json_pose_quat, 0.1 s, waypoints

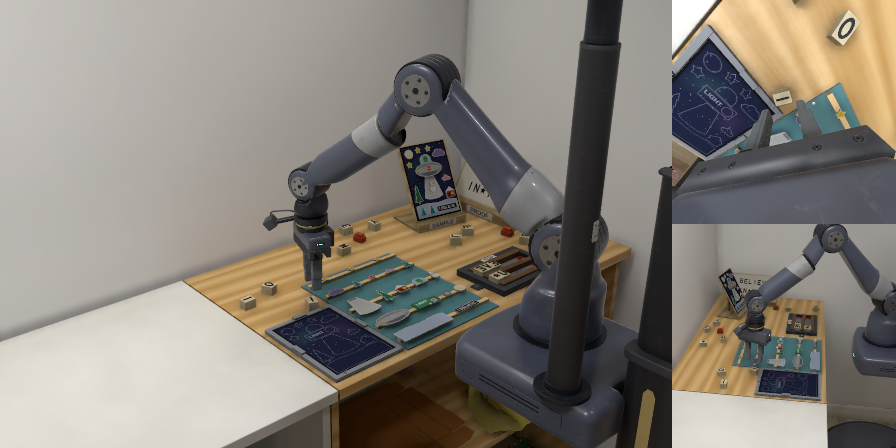R 552 187 67, -1 0 -100, 95 -31 -1, 37. Base. Camera -676 1090 844, 72 -57 -39, -62 -78 -1
{"arm": {"position": [0.552, 0.187, 0.067], "rotation": [0.002, -0.810, -0.586, 0.002], "gripper": 0.037}, "base": [0.000, 0.000, 0.000]}

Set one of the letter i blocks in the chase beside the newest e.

{"arm": {"position": [0.553, 0.187, 0.060], "rotation": [0.004, -0.808, -0.589, 0.001]}, "base": [0.000, 0.000, 0.001]}
